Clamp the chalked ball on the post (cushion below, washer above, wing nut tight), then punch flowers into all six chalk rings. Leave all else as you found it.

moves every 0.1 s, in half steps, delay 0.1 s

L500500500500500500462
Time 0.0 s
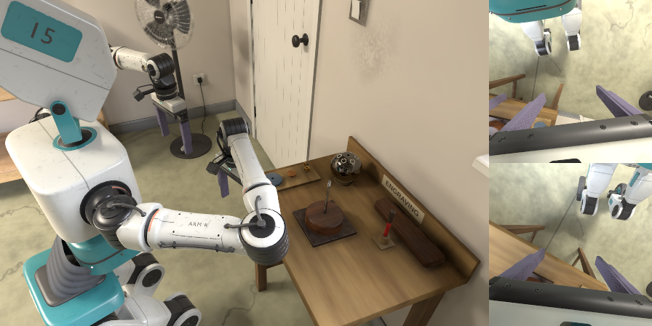C539 R490687426500600500434500575128e505631353 L438668483500600500434500575128e381612529

L494500507498492501500
L483498517496480500500
L472498526496472500500
L469496529496466500500
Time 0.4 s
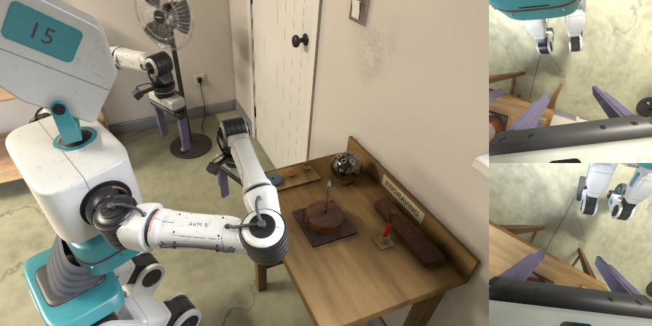C539 R490687426500600500434500575128e505631353 L435668486500600498425502566090e375612532

L467496530494464500500
L467496532493464498500
L467496532493464498500
L467496532494464500500
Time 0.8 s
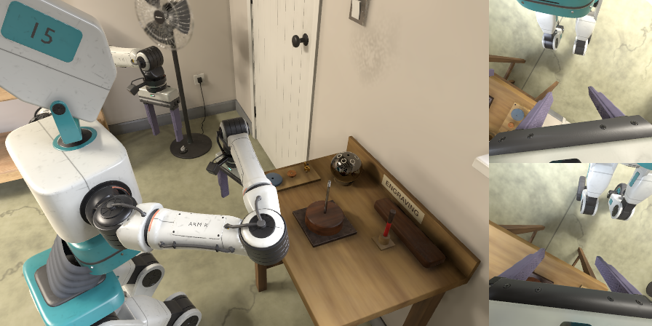C539 R490687426500600500434500575128e505631353 L428667493503600493410506542090e363615536

L467496532494464500500
L467496532494464500500e442506505
L467496532494464500500e441506504
L467498532494464500500e442508501
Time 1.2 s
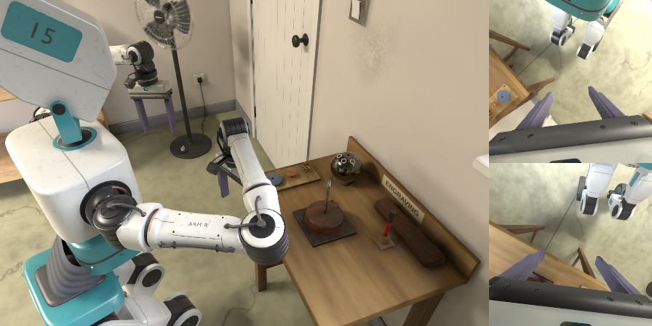C539 R490687426500600500434500575128e505631353 L421666500506599489401508515090e350617537

L468498534494464500500e444514500
L470496533494464500500e448516499
L470496533494464500500e447516497
L468496534494464500500e448516494
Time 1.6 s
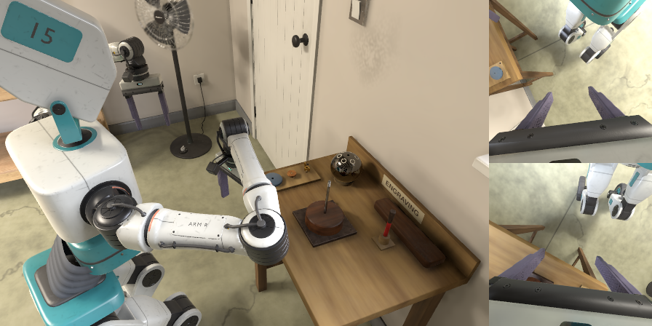C539 R490687426500600500434500575128e505632353 L414665508510598486401508487090e338620537

L467496532494464500500e448516493
L467496532494464500500
L468496534494462500500
L470496533493462498500
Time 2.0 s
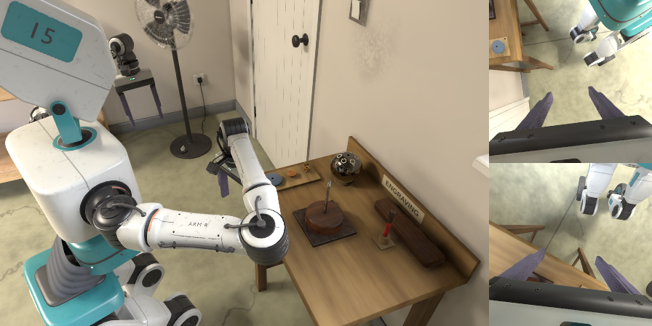C539 R490687426500600500434500575128e505631353 L407664515514598484409507459090e327624535

L470496533493464498500
L468498534494464500500
L468498534494464500500
L468496534496464500500
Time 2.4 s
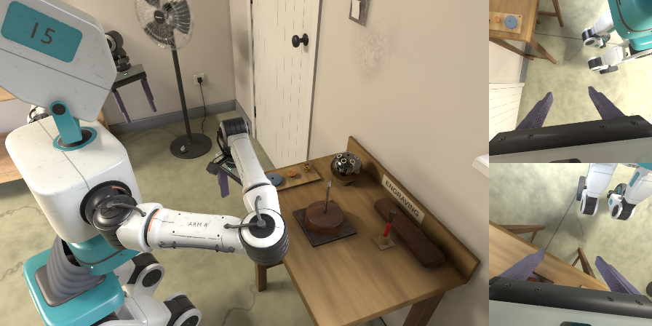C539 R490687426500600500434500575128e505632353 L400664523520597483424504435090e317628532

L469496536496464500500
L469496536494464500500
L471496531494468500500
L475496525496474500500
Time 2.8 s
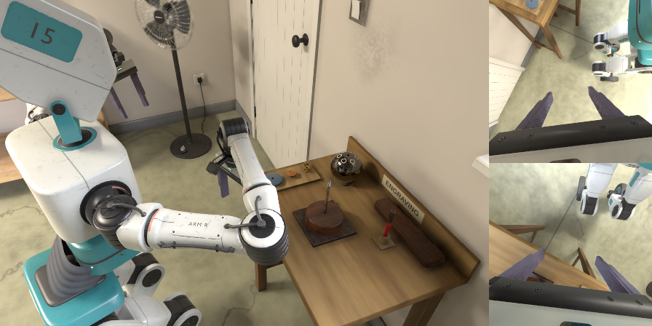C539 R490687426500600500434500575128e505632353 L393663530525596485445501417090e310632528

L485498517497482499500
L494500507498492501500
hold
hold
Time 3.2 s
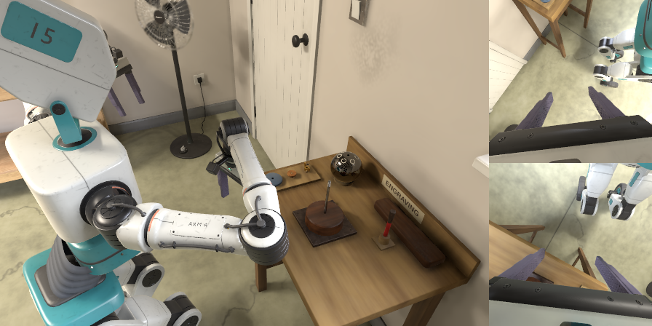C539 R490687426500600500434500575128e505631353 L391662532526595485452500412090e308633527

hold
R498500501
R491500504501502504500
R478502509504502509500
R463502515506504515500
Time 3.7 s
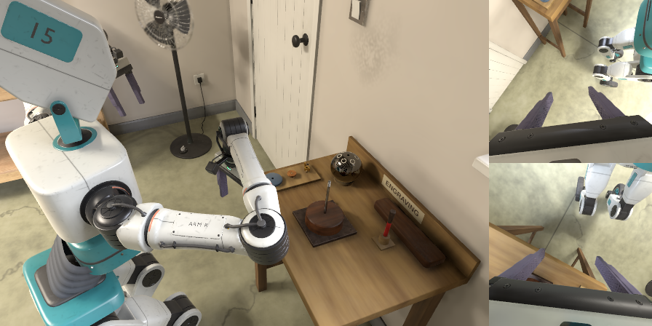C539 R488687427497600501435497576128e506632354 L391662532526595485452500412090e308633527

R447500519506508521500
R431498522507510529500e501502502
R417492528509512535500e501504502
R405482531508516542500e501508504
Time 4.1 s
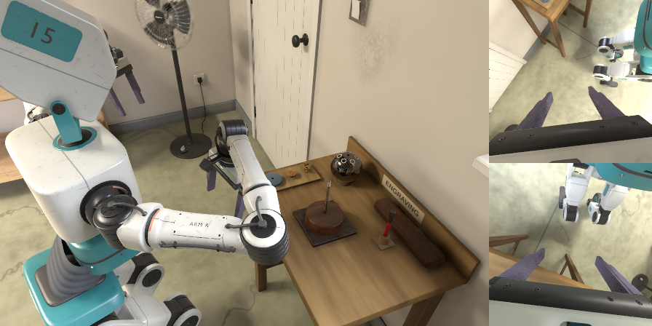C539 R473687432477597508443480580128e506633354 L391662532526596485452500412090e308633527

R395472533506520549500e501512504
R387458536505524556500e501508502
R384440539502526561500
R385422541498530567500
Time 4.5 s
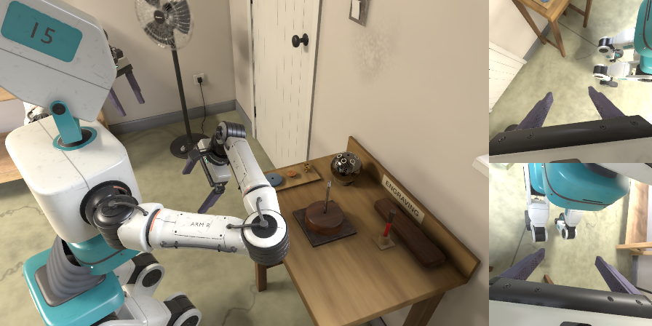C539 R449678440443580518471459587128e506635356 L391662532526595485452500412090e308632527

R392404542492534572500e502516506 Le500502500
R404388546485536577500e503516507
R423376550479538583500e500518506
R446368553472538588500e501516502
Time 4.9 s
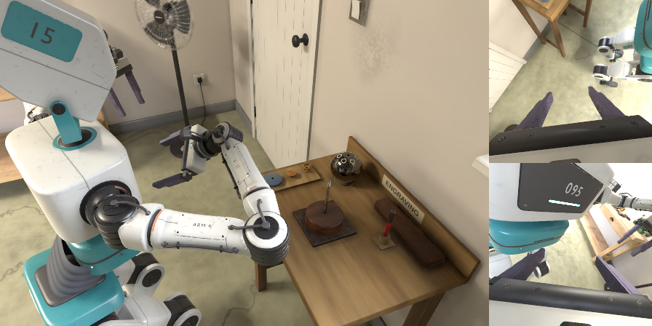C539 R427654450414540532519467592128e507638357 L391662532526595485452500412090e308633527

R472364560464538589500
R496370568457536592500
R523384570451534594500
R547404576445532595500e500522504
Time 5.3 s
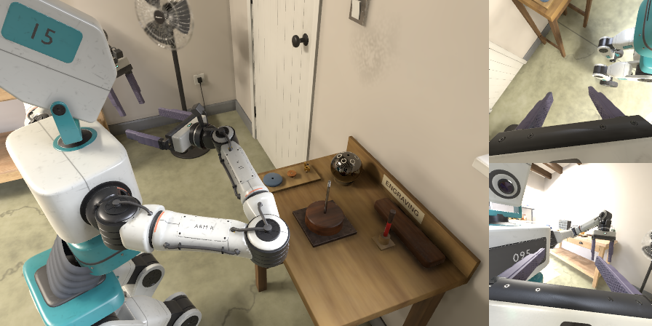C539 R426626464415493552549522584128e507643359 L391662532526596485452500412090e309633527

R565430578438530593500e499516503
R576460578435526592500e499522503
R579490576432524591500e498524507
R576522569432520589500e498526505
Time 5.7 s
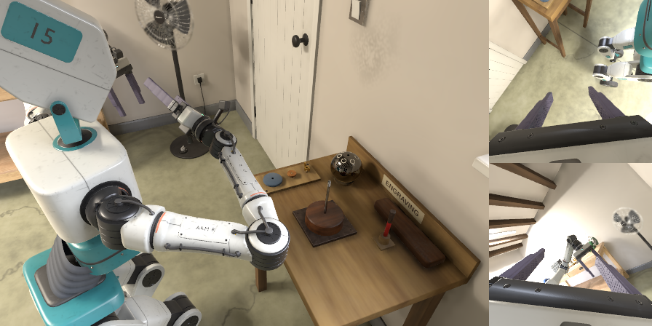C539 R441616481441474576524585548128e507646360 L391662532526596485452500412090e308633527

R568548559430518585500
R556572549429514582500
R540586536431510576500
R523596521433508571500
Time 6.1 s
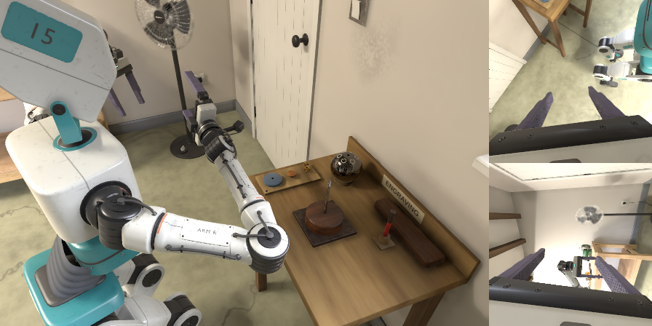C539 R454631492462490592466594497128e506651361 L391662532526595485452500412090e308633527

R507600506433506565500e496522501
R493598494435504560500
R481592484439502554500
R473584476445502547500e497516503
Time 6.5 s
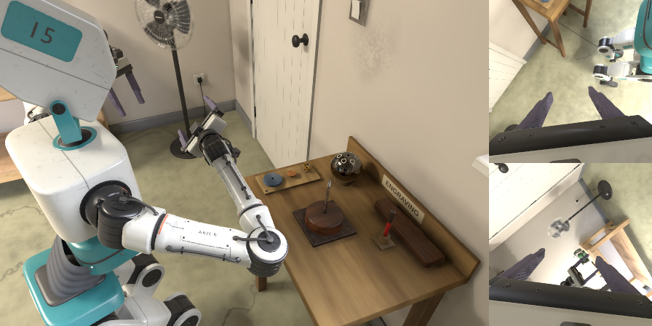C539 R453652492464518591428557460128e506654362 L391662532526595485452500412090e308633527

R469574469450500541500e496522501
R468562467456498535500
R468548467462498530500
R469540469468498523500
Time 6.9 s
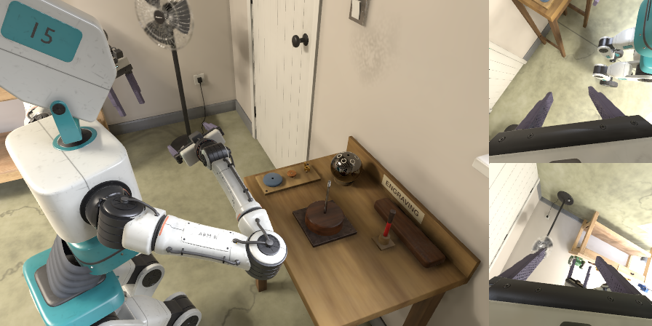C539 R446667485455537582417518447128e505657362 L391662532526595485452500412090e308633527

R475530473475498518500e497510503
R482520481482498514500
R489512489488498507500
R496506495494498502500
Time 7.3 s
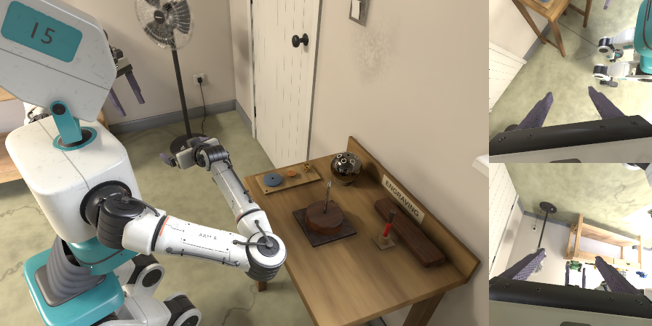C539 R441671480450543575417501444128e505658362 L391662532526595485452500412090e308633527

hold
hold
hold
B500500497
B500500491
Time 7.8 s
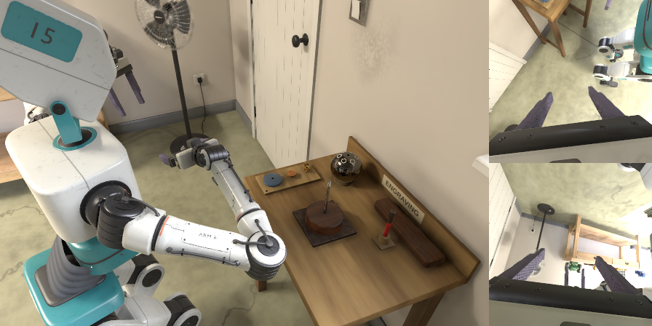C539 R441672480449544574417500444128e505658362 L391662532526595485452500412090e309633528

B500500481
B500500471
L503500501 B500500462
B500500455
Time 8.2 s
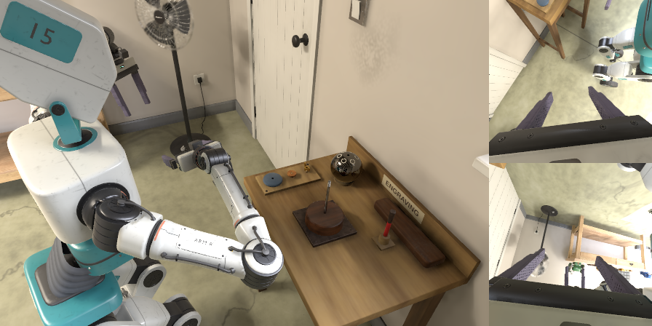C539 R446672476455544578414500450128e500658352 L399662531525595484446500416090e319633533

R501500497 B500500447
B500500440
L501500497 B500500434
B500500429
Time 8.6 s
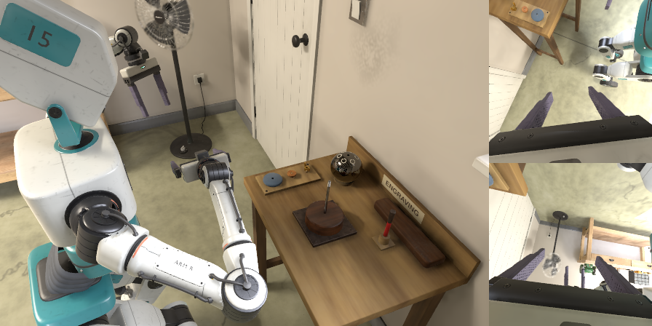C539 R457672463469544584406500465128e488658331 L420662526522595480432500427090e343633543

B500500425
B500500423
B500500422
B500500421
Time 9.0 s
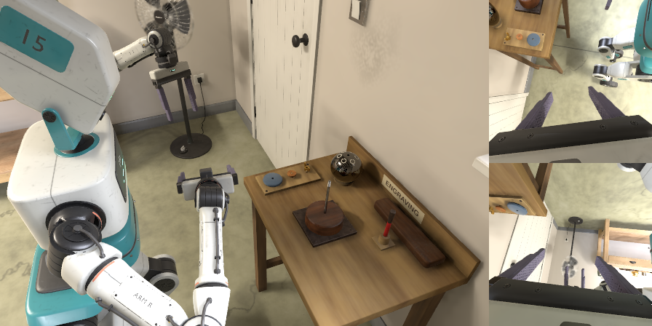C539 R467672444489544589401500488128e466658308 L447662514516596475417500444090e375633548

B500500421
B500500423
B500500427
B500500431
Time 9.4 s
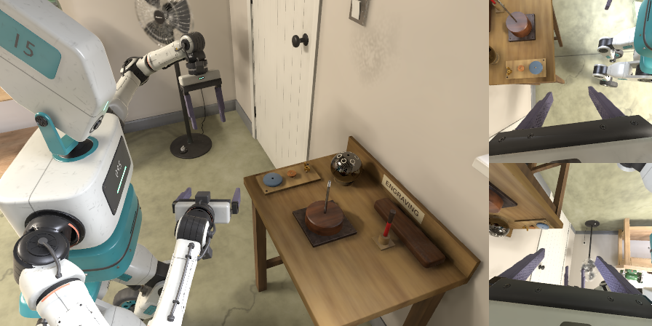C539 R473672423511544589401500512128e440658291 L470662495510596472406499466090e408633545

B500500436
B500500442
B500500449
L501500502 B500500456
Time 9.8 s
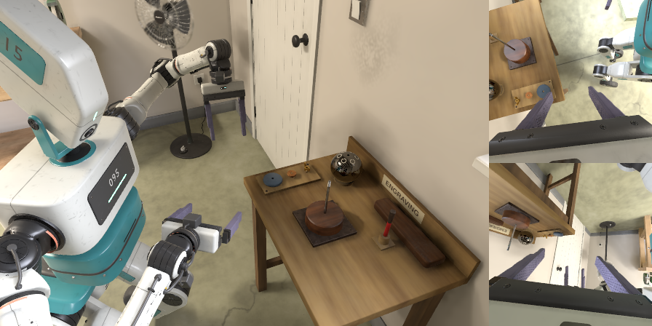C539 R474672405528543586405500531128e417658282 L485662477504596471401499484090e433633538

R501500502 B500500465
B500500474
B500500483
L499500503 B500500492
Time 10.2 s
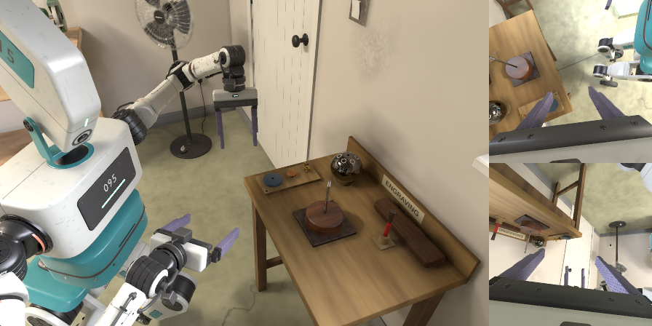C539 R473672396536543582408500540128e407658279 L491662466501596471400500494090e444633533

B505500499
B515500501
B528500500
B541500500
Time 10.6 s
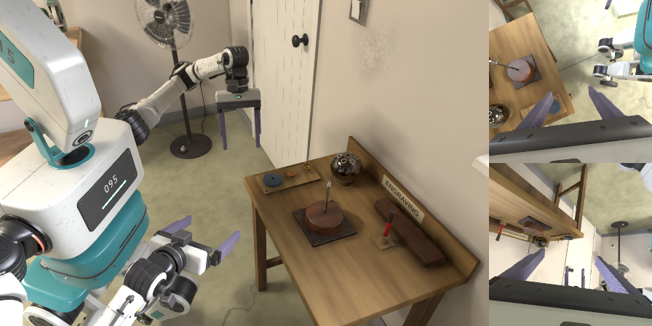C539 R477672394537544582409501541128e412658278 L495662465501595470400500495090e450633531

B550500500
B557500500
B561500500
B562500500
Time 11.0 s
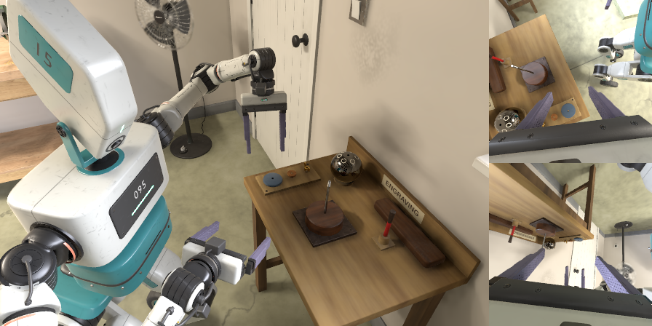C539 R499672387537544582409500541128e436658270 L517662458501595470400500495090e473633524

R501500502 B561500500
B557500500
B550500500
B541500500
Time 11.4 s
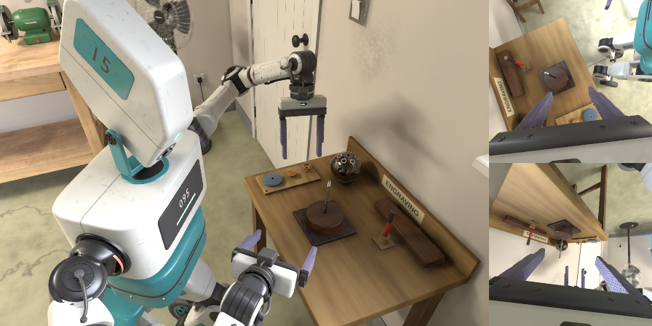C539 R525672380537544582409500541128e460658263 L543663450501596470400500495090e497633517

B531500501
B519500501
B507500502
B500500511
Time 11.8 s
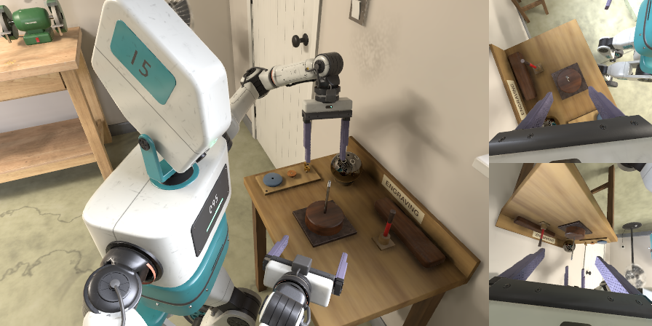C539 R536672376536544582409500540128e470658260 L554663447501596470400499495090e506633514

B499500527
L499500503 B500500544
B500500556
R499500503 B500500561
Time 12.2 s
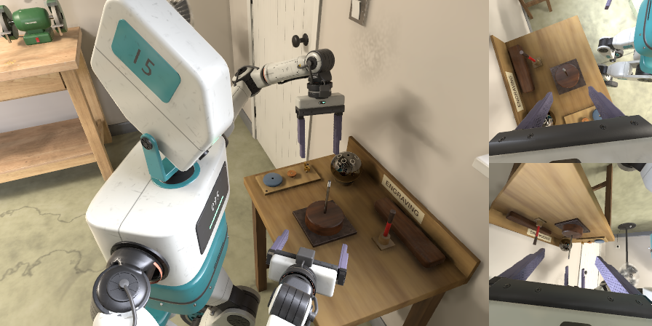C539 R537672386528543586405500531128e485658264 L547662457504596471401500485090e490633521

B500500559
B501500551
B501500537
R501500497 B500500519
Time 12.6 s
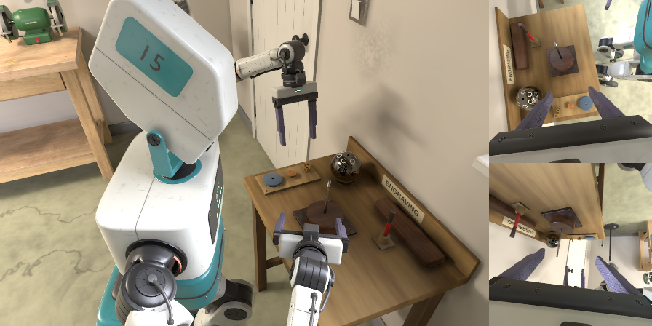C539 R536672402513544589401500515128e505658273 L534662474509595472405500468090e469633526

hold
L501500497
hold
hold
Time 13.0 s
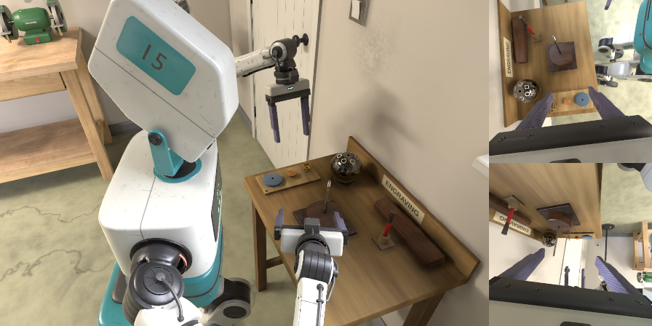C539 R536672403512544589401500513128e505658273 L533662475510595472406500467090e468633527

hold
L491520504
L482542509
L475564514
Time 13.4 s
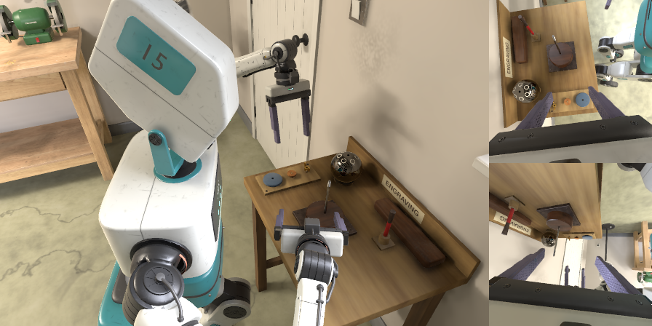C539 R536672403512544589401500513128e505658273 L532665476510596472406500467090e465635527

L470578516500502500500
L466582518
L464582518
L466582518
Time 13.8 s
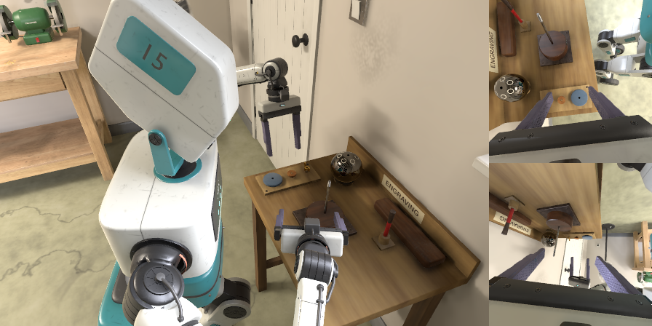C539 R536672403512544589401500513128e505658273 L525682480509596472405500467090e451641527

L468578517e445518491
L475560514500502500500e458518493
L484540508
L493520505
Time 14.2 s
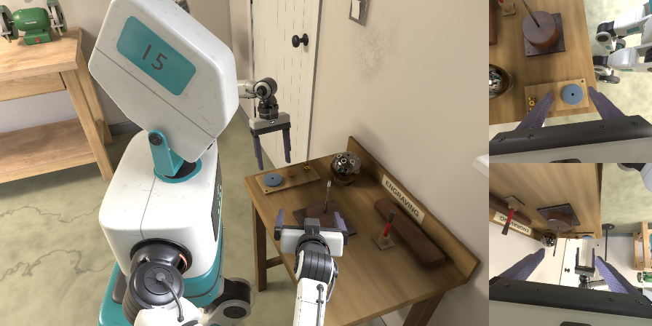C539 R536672403512544589401500513128e505658273 L519698483509595472405500468090e441644526

hold
hold
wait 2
L500518500
L500540500
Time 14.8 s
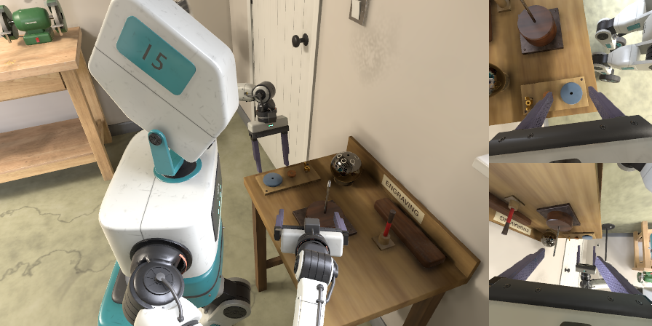C539 R536672403512544589401500513128e505658273 L518700483509595472405500468090e441644526

L498552501
L498552501
L500542500
L500530500
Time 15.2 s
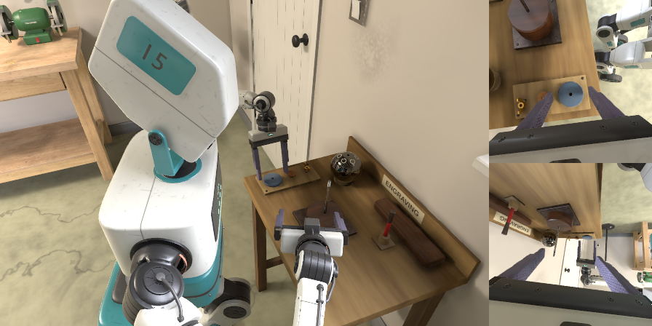C539 R536672403512544589401500513128e505658273 L518711483509595472405500468090e441643526

L500518500
L500510500
hold
L500500500
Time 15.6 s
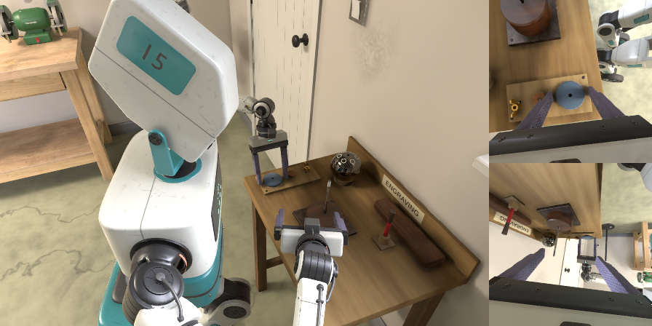C539 R536672403512544589401500513128e505658273 L518714483509595472405500468090e441642526

L500498500500500500460
L500500500500500500460
L500500500500500500460
hold
L500500500500500500460
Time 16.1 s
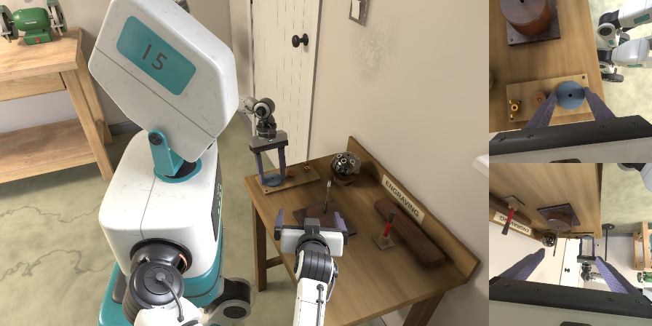C539 R536672403512544589401500513128e505658273 L518714483509595472405500468067e441642526

L500500500500500500490
L500496500500500500490
L502472499500500500490
L506446493
L522440468
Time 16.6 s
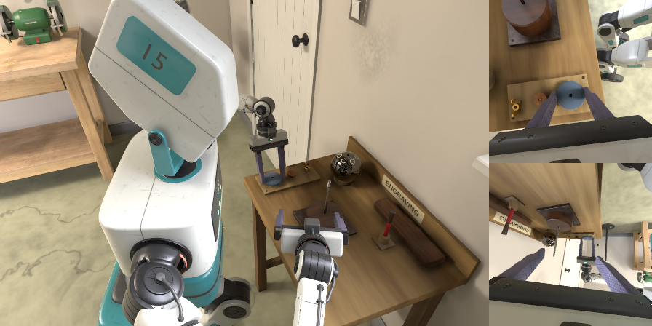C539 R536672403512544589401500513128e505658273 L518710483509595472405500468067e441642526

L544444442
L556448429
L556450424
L555444427
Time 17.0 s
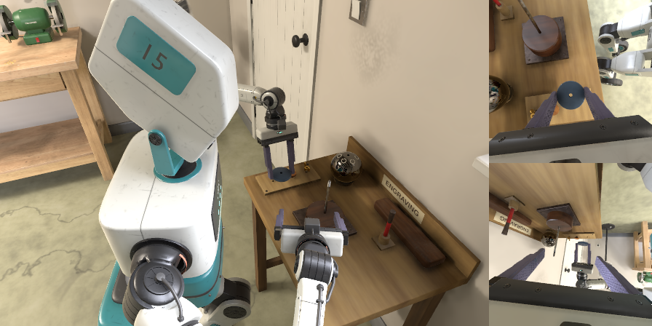C539 R536672403512544589401500513128e505658273 L528698470509596472405500468067e461638528

L553436432
L549426438e585462482
L545420444e579454476
L543418445
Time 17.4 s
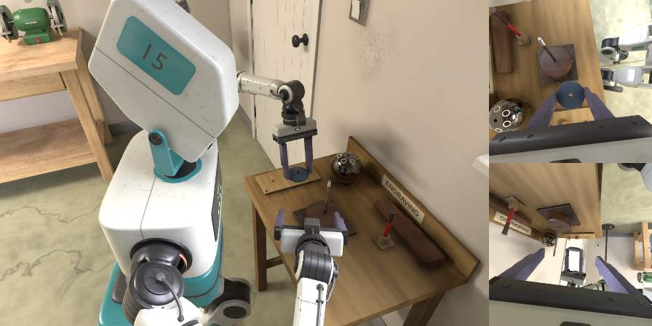C539 R536672403512544589401500513128e505658273 L539682456509596472405500468067e480630523

L543422445
L550446435
L556476429
L547500439
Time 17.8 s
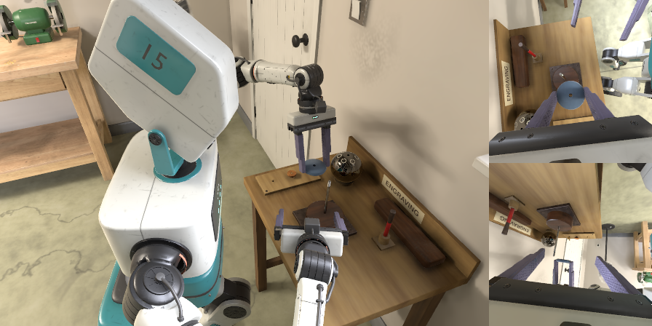C539 R536672403512544589401500513128e505658273 L549668442509596472405499468067e497621514

L535510456
L517508478
hold
L500500500
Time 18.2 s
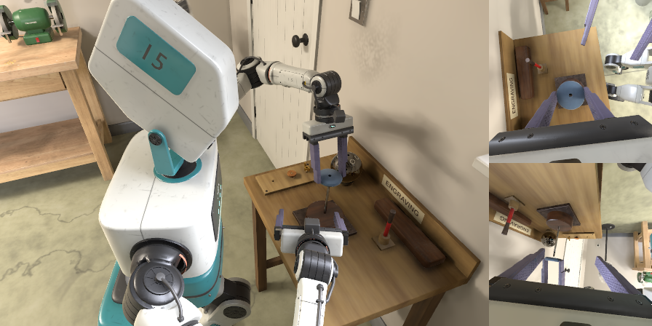C539 R536672403512544589401500513128e505658273 L556670434509596472405500468067e503621510

Le494492502
hold
hold
L501508502
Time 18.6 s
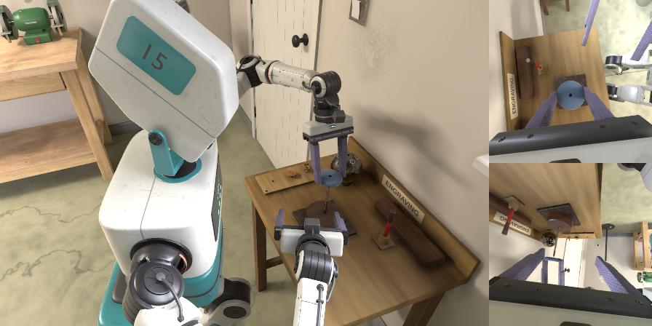C539 R536672403512544589401500513128e505658273 L555670434509595472405500468067e502620510

L501516502
L501522502
L500530500
L500550500
